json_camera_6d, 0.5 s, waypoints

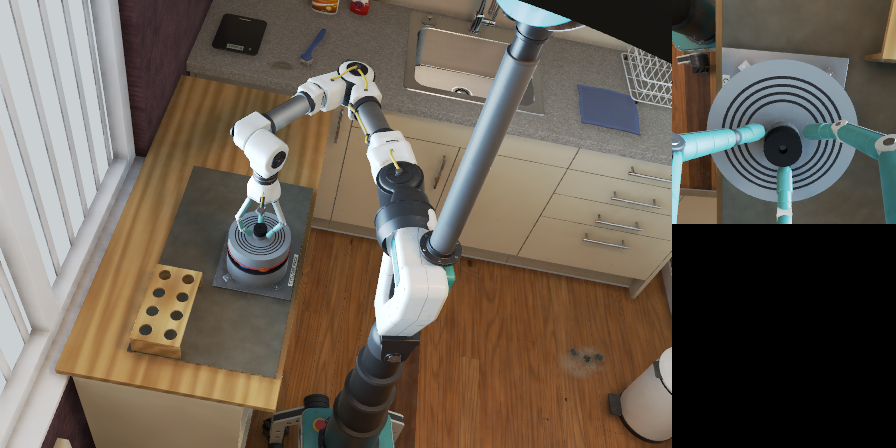R -200 13 1819, -15 62 77, -84 -49 24, 43, tips 0 -28 199, 24 14 200, -24 14 200. Base. Camera 1610, 14 -62 -77
{"arm": {"position": [-0.200, 0.013, 1.819], "rotation": [-0.530, 0.607, -0.592, -0.835, -0.493, 0.242], "gripper": 0.043, "thumb": [0.000, -0.028, 0.199], "index": [0.024, 0.014, 0.200], "middle": [-0.024, 0.014, 0.200]}, "base": [0.000, 0.000, 0.000]}

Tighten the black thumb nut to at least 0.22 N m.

{"arm": {"position": [-0.200, 0.013, 1.820], "rotation": [0.341, 0.759, -0.555, -0.929, 0.181, -0.323], "gripper": 0.032, "thumb": [0.000, -0.022, 0.199], "index": [0.019, 0.011, 0.200], "middle": [-0.019, 0.012, 0.200]}, "base": [0.000, 0.000, 0.000]}
